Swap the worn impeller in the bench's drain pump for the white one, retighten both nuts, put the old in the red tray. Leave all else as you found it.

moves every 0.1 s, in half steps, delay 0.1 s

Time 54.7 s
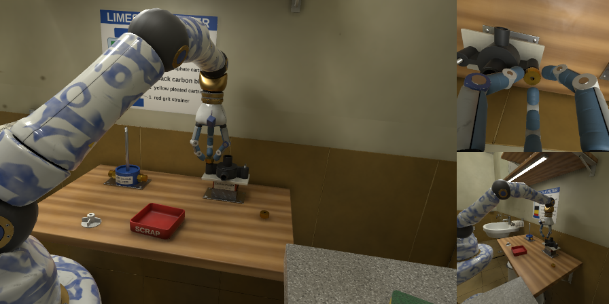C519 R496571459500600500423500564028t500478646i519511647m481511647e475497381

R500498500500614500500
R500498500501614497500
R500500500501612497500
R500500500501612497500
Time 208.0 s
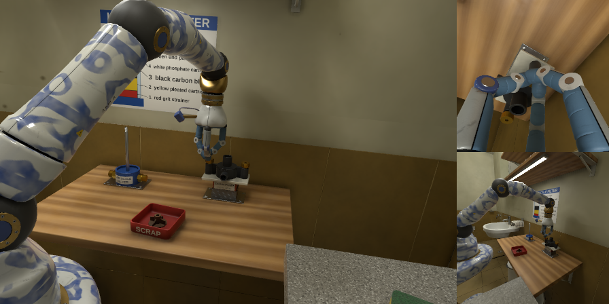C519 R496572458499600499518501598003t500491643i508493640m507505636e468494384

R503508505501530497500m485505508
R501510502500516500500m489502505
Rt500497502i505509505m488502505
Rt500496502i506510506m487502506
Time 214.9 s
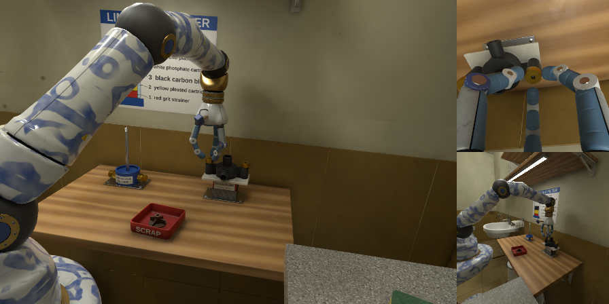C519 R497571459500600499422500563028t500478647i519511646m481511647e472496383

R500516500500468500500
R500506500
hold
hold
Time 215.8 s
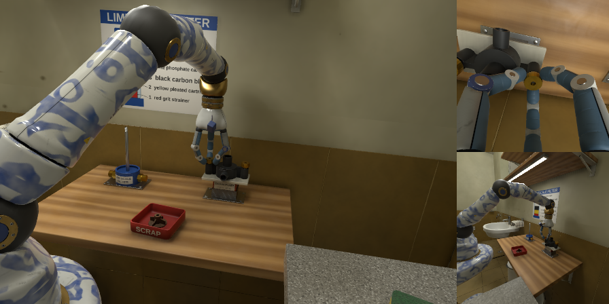C519 R497574459500600500411501546022t500482646i517509647m483510647e472497383

R500502500501504502500t500525486i470483477m531482477
R500500500500512500500t500527484i467481473m534480473
R500498500500528500500t500523487i471484478m530483478
R500498500500556500500t500524486i469483476m530481476
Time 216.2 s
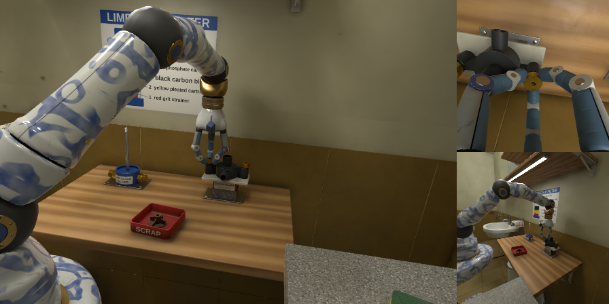C519 R497574459500600499415500553017t500484645i515507646m486510646e473497383

R500498500500580500500t500527483i464483471m532478472
R499498498499586498500t500530479i460483466m533474467
R500498500501582497500t500527482i463489472m529473472
R500498500502580499500t500522487i467496479m520472479
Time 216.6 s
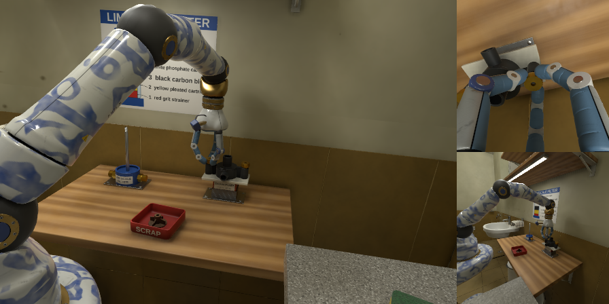C519 R497574459500600499456501590017t500485645i517500645m492516644e470496384

R498496501500578500500t500523486i464498477m518468478
R499496503499576498500t501526483i462499475m520464474
R504496502501576497500t501529480i462500473m523461468
R504494502502578499500t501531478i461502473m523459465
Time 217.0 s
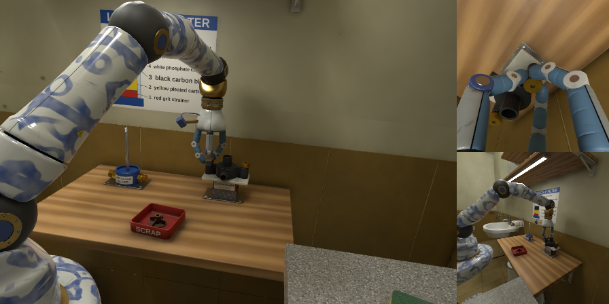C519 R496575458500600499505501600016t500485645i513495642m495518643e467495385

R513494499501578497500t500530480i469493474m522471473
R518496499501578497500t500525484i473494478m513482485
R516500500501576497500t500524485i474495480m510483487
R516500500501576497500t500493503i505514507m481500511
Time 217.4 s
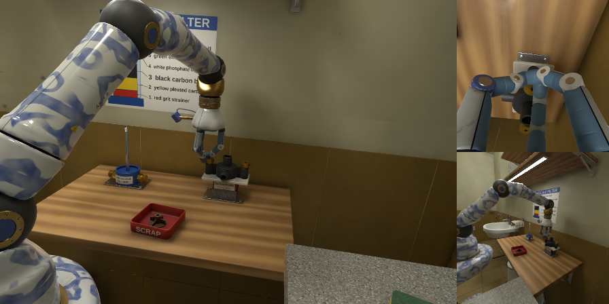C519 R494574459499600500565501576006t500489643i507492639m510505635e463494387

R516500500499578498500t500503498i492508500m491494505e499504505
R517500497499578498500t500512493i483503493m499491499
R517502494499578498500t500501501i506512507m481508511
R516502492499578498500m480508511
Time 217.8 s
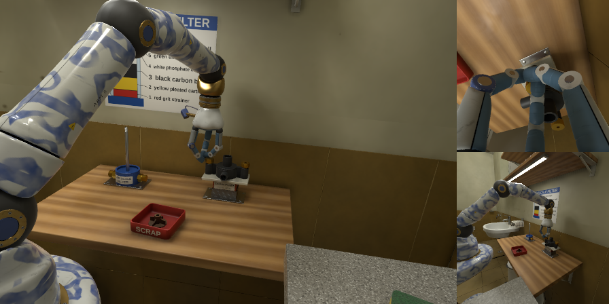C519 R494574460499600500596501529009t500486645i509489639m509501635e461494388

R516502492499562498500
R517504490499532498500m478509512
Rm473511514
Rm468515516
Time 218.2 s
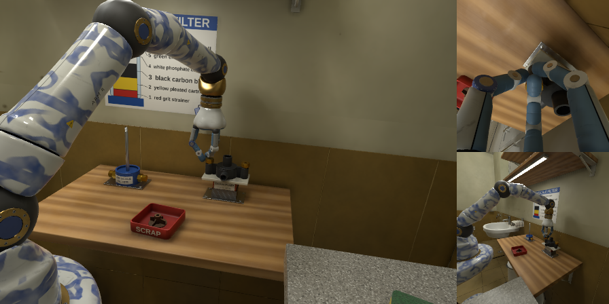C519 R495574460499600501600501494011t500486646i518500647m508497634e460494389

R501498497500500500500i497502499m464518517
Ri497502499m460520518
Ri497502499m458522516
Ri497502499m456522515
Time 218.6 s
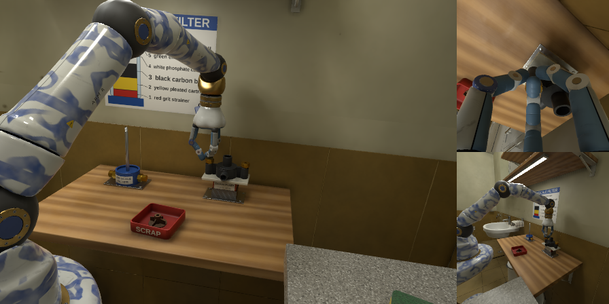C519 R495573462499600502600501493006t500486646i515505647m503500638e459494389

Ri497502500m453523515
Rt500499500i499502500m449525514
R513504476t500493500i505504500m441529511
R521502462495498499500m440529510
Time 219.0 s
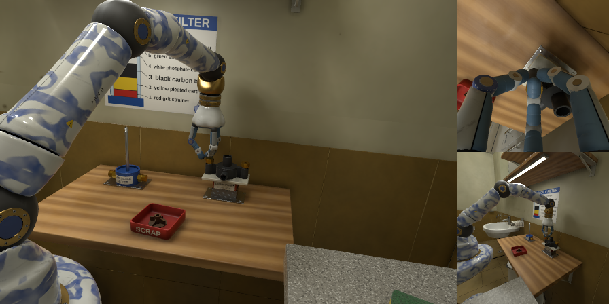C519 R494573462499600502600501494005t500486646i513507647m501501639e459494389

R525500459493488500500m440528510
R522496463495472499500
R522494466495444499500m437527512
R522492466496416500500
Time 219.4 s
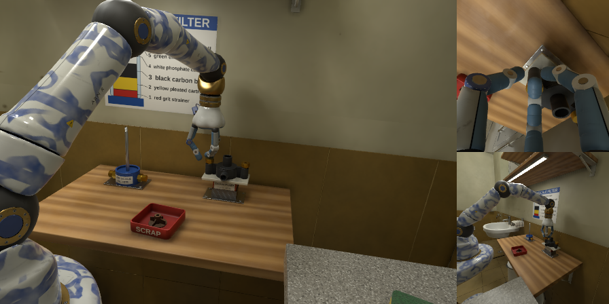C519 R494573461499600501599501510015t500479646i518511647m503502637e460494388

R523494468497400499500
R527494472499396498500m436525512
R529494475497396499500
R534494479497396499500m436524512
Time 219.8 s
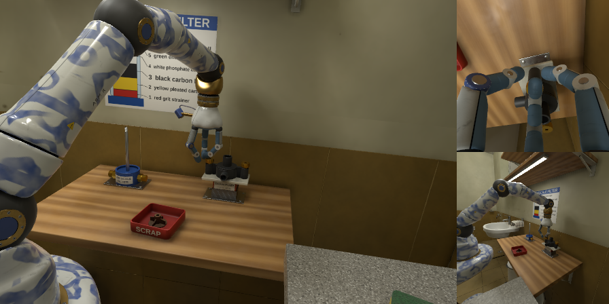C519 R493573459499600500567501574014t500479646i518511647m502502637e463493386

R535496484499396498500m437523511
R536496490502396499500m437523511
R535496495502396499500m436522511e530508489
R533496501502396499500e532512490
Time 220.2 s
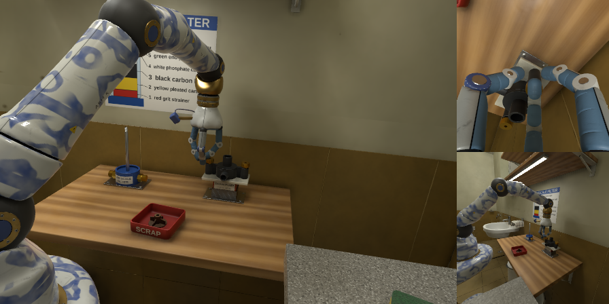C519 R493573456498600499495501600014t500479646i518511647m501502638e467493383

R531498505502396499500m437521510
R527498509502396499500m437521510
R522502513502408499500m437520510
R509522506498424501500m451518505
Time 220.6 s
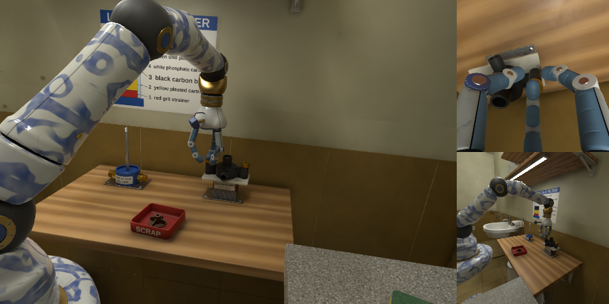C519 R497570456500600499428500569025t500479646i518511647m481506644e472495381

R503528505498452501500
R504528507498480501500m459515504
Rm462516505
Rm463517506
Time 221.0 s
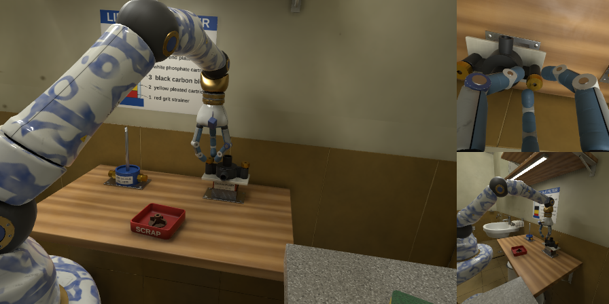C519 R497571456500600501411500546028t500479646i518511647m477504644e472495380

Rm465518506
Rt500504500i496498500m490512506
Rm504506504
R501524506497500502500t500504500i495497500m508504504
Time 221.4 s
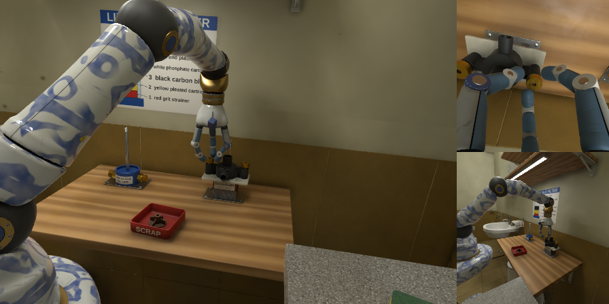C519 R497571456501600501411500546025t500481646i517510647m478504643e472495380

R498522501494502501500t500504500i496497500m507504504
R500520496494502501500t500502499i497498498m498508503
Rt500504498i492496496m502506502
R499522494497504502500t500505498i491496496m504505502
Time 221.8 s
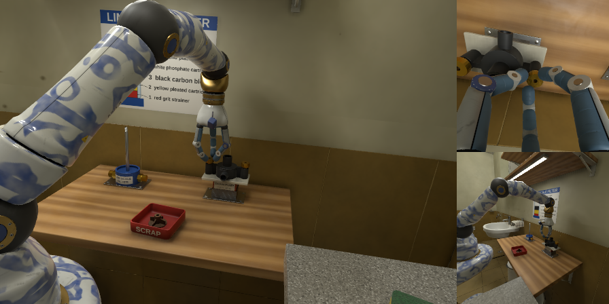C519 R497571457501600501412500548017t500485646i515508647m483503642e472495381

R498520497496514500500
R501520497496534500500
R501518497496562500500m501504503
R501518497496582500500
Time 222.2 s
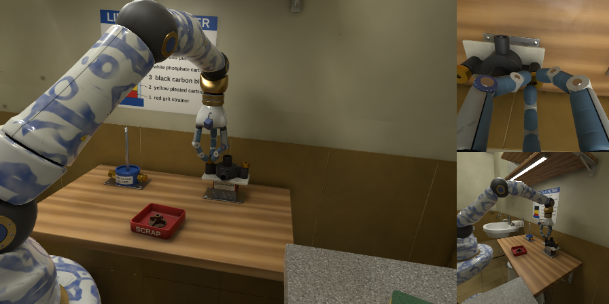C519 R497572457500600501423500564009t500489644i513505646m488504641e471495382

R502518499497586499500
R503518498497582499500
R503516498497578499500
R504516500497576499500
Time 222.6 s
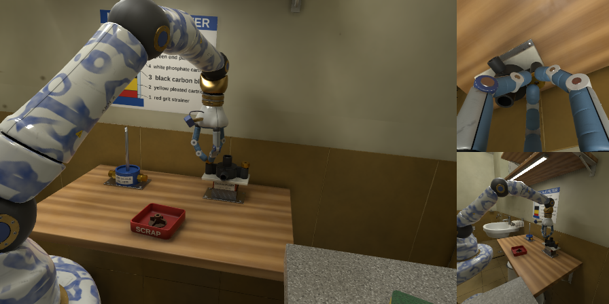C519 R497572457500600500468500595008t500489644i514503646m490506640e468494383

R504516500499576498500e497502507
R506516499499576498500
R508516498499578498500t500501500m496501504
R508516498497578499500t500502499i489502496m496500503
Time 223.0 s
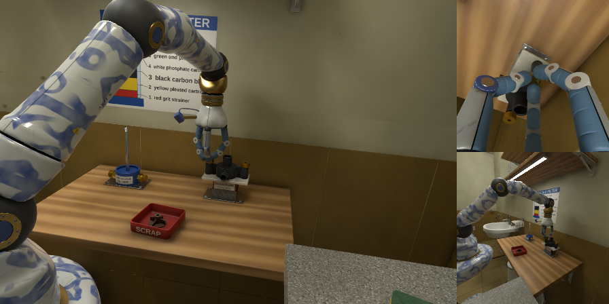C519 R496572457500600500531500595008t500489644i516500645m492507640e465493384

R508516498497576499500i488503497m495501504
R509516499499576498500t500501500i489505498
R508514498499578498500m493501505
R510514497499578498500
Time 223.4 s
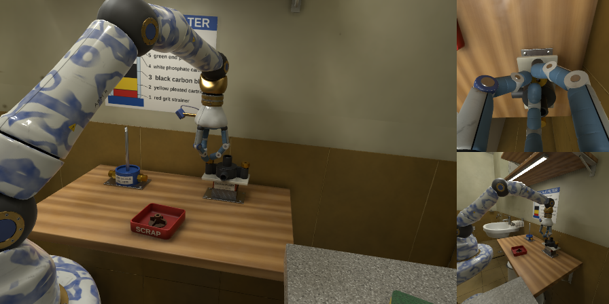C519 R496572457499600500573501568008t500489644i516496644m494506639e463493386

R510514497498578497500m493501505
R511514496498578497500i489508499
R511516496498578497500
R513516494497576499500
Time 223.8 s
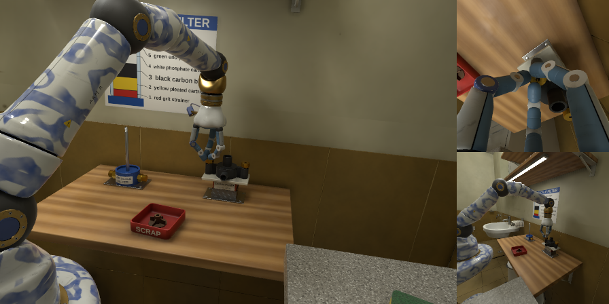C519 R495572458500600500598500517009t500488645i516494644m494506639e460493387

R515514493497576499500
R514514492496578498500
R513514490498578497500
R513514490498578497500
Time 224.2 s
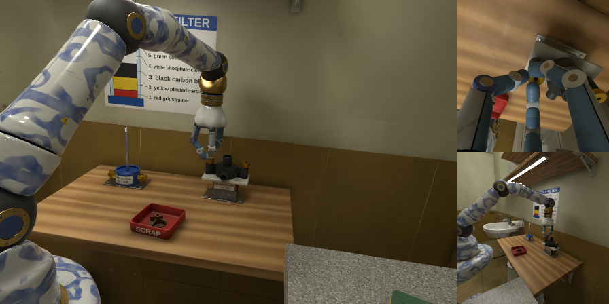C519 R495572458499600500592501462010t500486646i516493643m494504639e457493389

R513514487496578498500e497504507
R513514487496578498500
R512514486496578498500
R512514486496578498500t500507497i489510499m496505504
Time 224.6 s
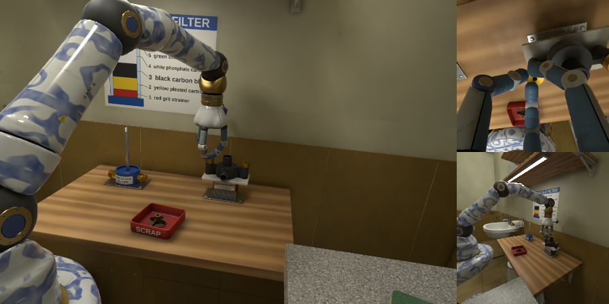C519 R496572459500600501551501414011t500484647i515492643m492502640e454493390

R511514484495578499500
R510516485495578499500t500509496i487509498m498504503
R509516483496578498500t500511495m500504502
R509514483497566499500t500512495i486509497m501503502
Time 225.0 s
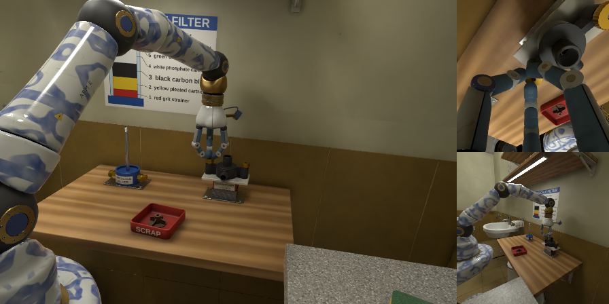C519 R496572459500600501503501400012t500483647i514491643m491502640e452494392

R507514484496536500500
R504514484496512500500t500514493i488510497m502501501
Rt500515493i487509497m503501501
Ri486509496m504500500
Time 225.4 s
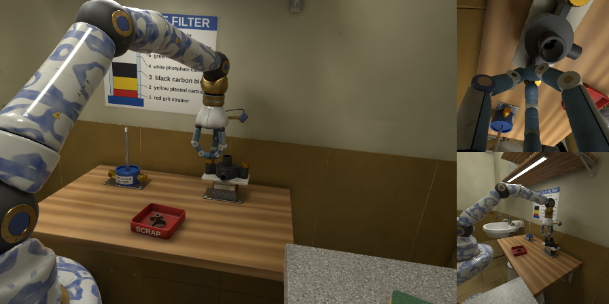C519 R497572459500600501472501404011t500483647i510489641m492502639e451494393

R502510487i489505497m503500501
R499502494t500508496i496508500m498503504
R495496499t500499499i506514504m492507507
R495494496497498499500t500494500i511517505m488509507
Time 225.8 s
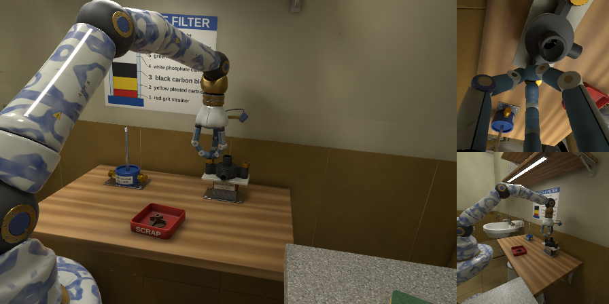C519 R497572459500600500472500404010t500484646i512491641m493504641e451495393

R495492496t500492500i513518505m486509507
R496494498i507517503m486508505
R500498500498488501500t500498500i502508501m494504502
R500498500498466501500i498504500m499500500
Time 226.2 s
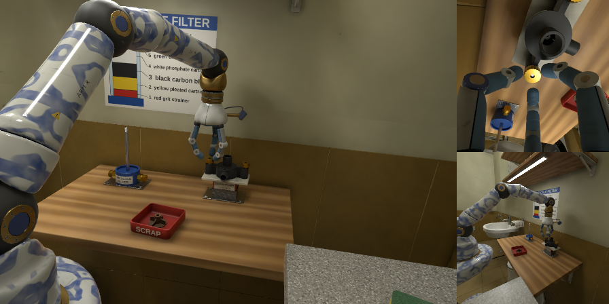C519 R496570459500600499476499403033t500476646i522512647m478513647e450495393

R500498500501440502500i498500500m502499499
R502500499501412502500
R502500499499394503500
R500502500499386503500
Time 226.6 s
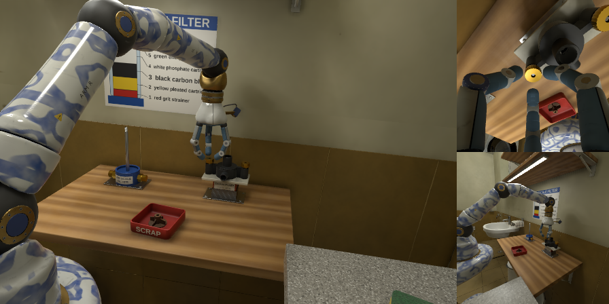C519 R496570459500600499536499407031t500477647i520512647m480512646e453494392

R500500500499384503500
R500500500501384502500e524496486
R500500500501386502500
R500500500499384503500
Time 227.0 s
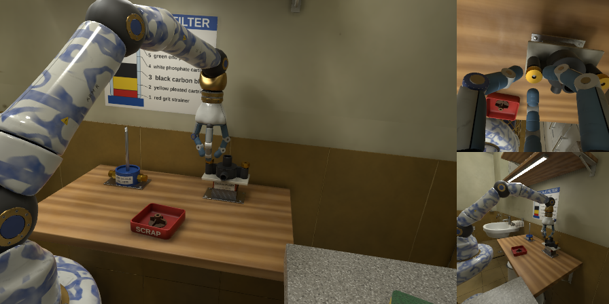C519 R496570459500600499594499467031t500477647i520512647m480512646e457493389

R500502500499394503500
R502506499499416503500
R499510498501442502500
R500514500501470502500
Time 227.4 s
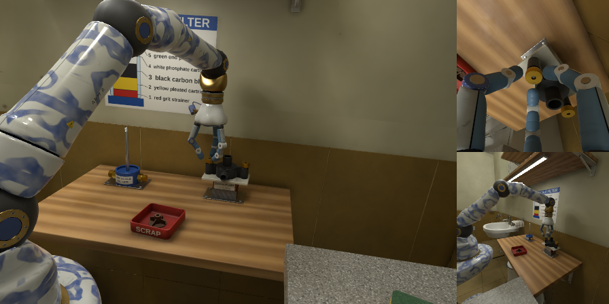C519 R496571459500600499597500526031t500477647i520512647m480512646e460494388

R500514500500488500500
hold
hold
hold
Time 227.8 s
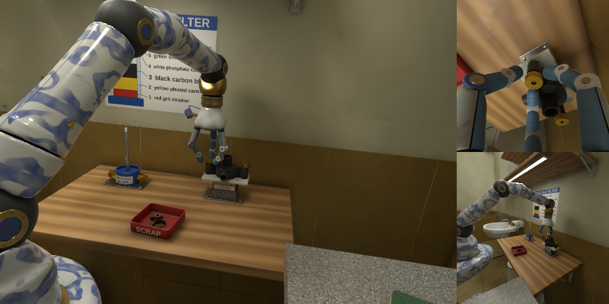C519 R496573459500600499594500535031t500477647i520512647m480512646e461494388

R502500499501502502500t500502500i499499500m501499500
R504500500501504502500t500505500i496497500m506497500
Rt500505500
R500500500500504500500t500505500i496497500m504498500
Rt500501500i495497500m504497500
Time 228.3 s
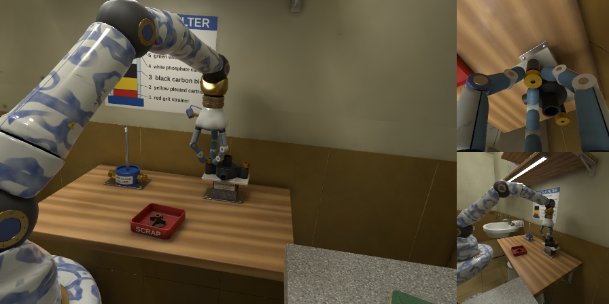C519 R497573459499600500594501533023t500481647i517510647m484510647e461494388

R500500500500504500500t500505498i493496497m506496497
R500500500500510500500t500515493i482489489m518489490
R500500500500518500500t500520489i476487483m523487484
R500500500500528500500i477487485m522487485
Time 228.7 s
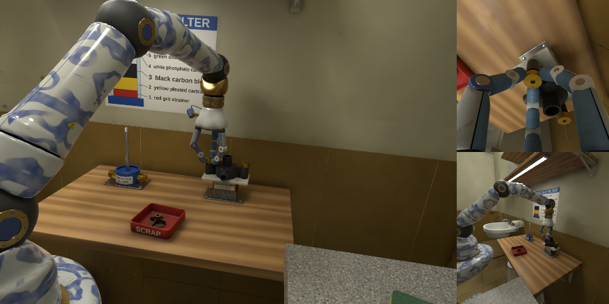C519 R497573459499600500596501529019t500482647i516509647m485509646e461494388

R500498500500536500500i477488485
R500498500501542497500i476488484m521485485
R500498500501544497500t500521488i472488481m523482482
R500498500500544500500t500523486i468488478m525480479
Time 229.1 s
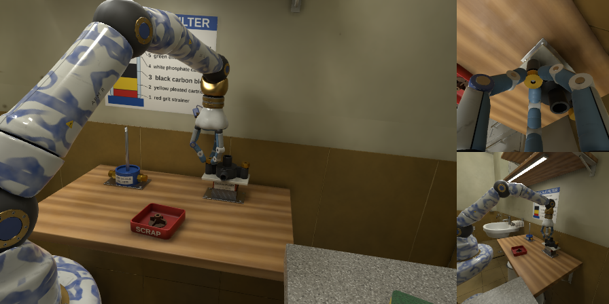C519 R497574459500600500600500504018t500483646i517506646m488511646e459494389

R501498502500544500500t500524485i466488476m525478478
R501498502500544500500
R501498502499542498500i466489476m524477478
R501498502499532498500t500524486
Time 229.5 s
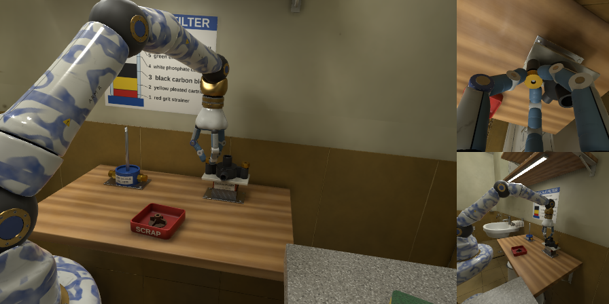C519 R496574458499600500595501469018t500483646i517505646m489511645e457494390

R501496502500522500500
R503496501500516500500i465491477m523475478
R502498499500514500500
R501496497502514499500i466493478m523473477
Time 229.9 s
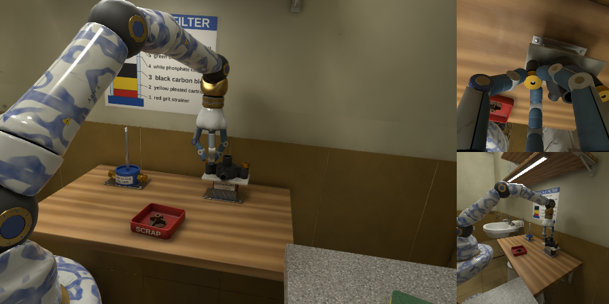C519 R497574459499600500589500454017t500483646i516504645m488513645e457494390

R501496497502518499500
R501496497499528498500i466494478m523471477
R499496498499534498500
R499496498500524500500t501524486i465497479m521469477
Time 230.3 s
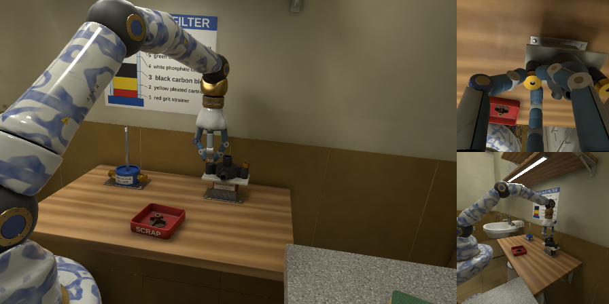C519 R497574459500600500580500440017t500483646i516503645m489514645e456494391

R501496497500512500500
Rt501524486i465499479m520467477
hold
Rt501519490i472498484m518474482
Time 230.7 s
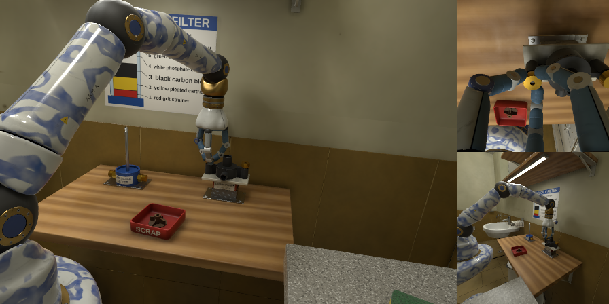C519 R497574459500600500575500434017t500483646i516503645m489514645e456494391

Rt500507497i491499496m507492496
Rt500499500i501500500m499500500
Rt500499500i501501500m499500500
Rt500499500i500502500m498500500
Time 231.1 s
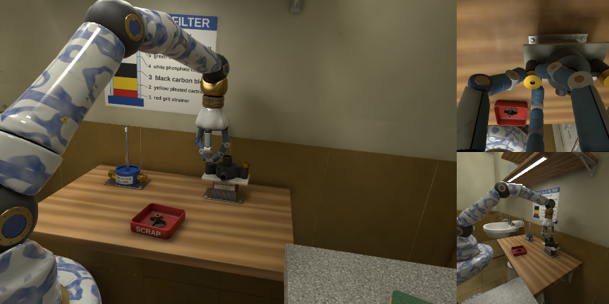C519 R497573459500600500575500434022t500481646i519502646m488515646e456494391

Rt500499500i500502500m498500500
Rt500498499i501502500m497501500
Rt500498499i501502499
hold
Ri501503500m498500500
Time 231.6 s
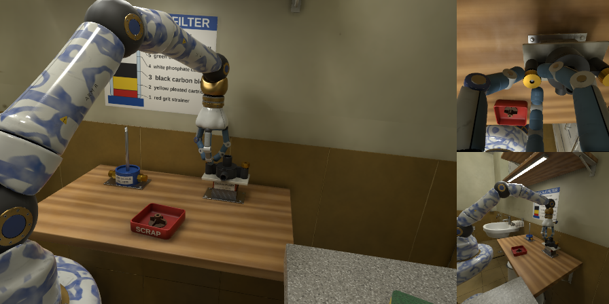C519 R497573459500600500575500434027t500478646i520505645m485516646e456494391

R500498500i501504501m496498500
R500484500t500499501i500505502m496497501
R502464499i500504501m496497501
R512442497i500503501
R527428495
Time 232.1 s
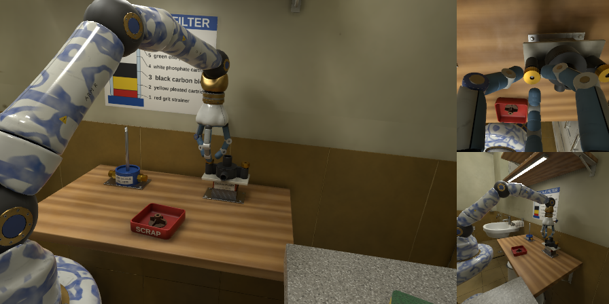C519 R497568459500600500575500434030t500477646i520510646m481513647e456493390

R556432492500498500500m499499500
R579450487
R589488486i500501500
R585522486
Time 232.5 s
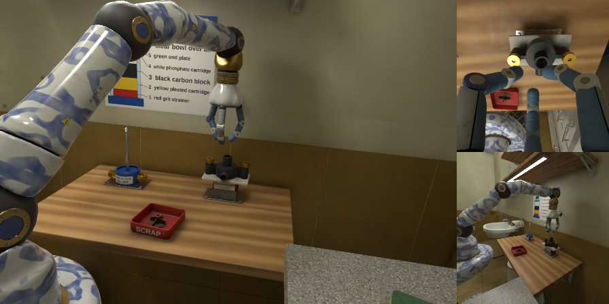C519 R510555456500600500576500435030t500477647i520511647m480512647e464499391

R561550489500498500500
R537560492500498500500
R517558497
R504548500
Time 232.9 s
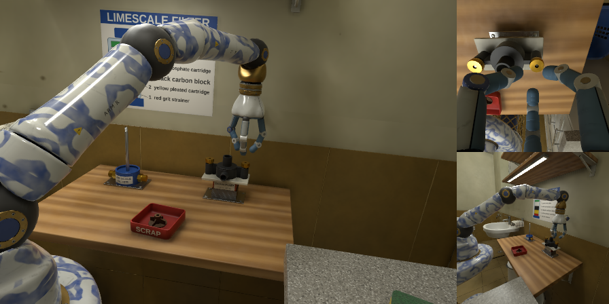C519 R522566454499600500576500435030t500477647i520512647m480512647e470504393

R500536500e505498497
R499524498e505498497
R499514498
hold
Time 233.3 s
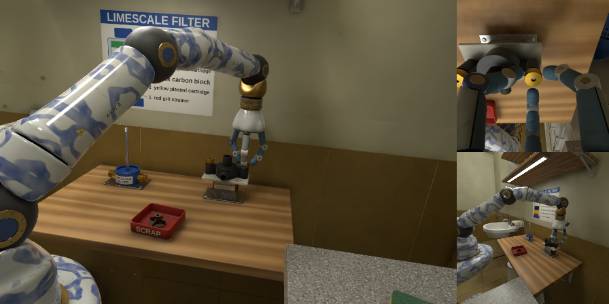C519 R522573454499600500576500435030t500477647i520512647m480512647e470504392

hold
hold
hold
R503500501t500503500i497498500m503499500
R503498501500502500500t500505500i496497500m504498500
